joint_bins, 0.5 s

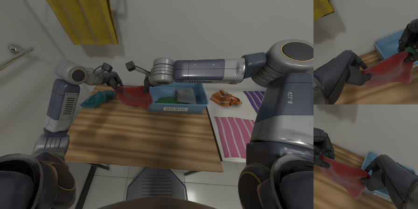R joints 18 106 -95 99 65 -64 101, 505 60 235, 3 34 -94, 100 -5 2, 0, tips 15 37 123, 17 59 125, 7 45 63, -10 43 56, -22 42 51. L joints 49 55 -48 108 54 -91 35, 513 187 227, 2 -34 -94, -100 2 -3, 1, tips 15 -34 125, 16 -56 126, 7 -45 63, -10 -43 56, -22 -42 51. Torso joints 501. Base. Head 0 52. Camera 109 1 615, 61 0 -79, 0 -100 0

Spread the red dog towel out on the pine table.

76 123 122 123 121 105 162 0 128 128 128 128 128 128 128 128 128 128 128 128 128 128 128 184 104 137 149 153 106 88 0 128 131 129 127 123 130 128 128 128 128 128 128 128 128 128 128 128 128 128 128 128
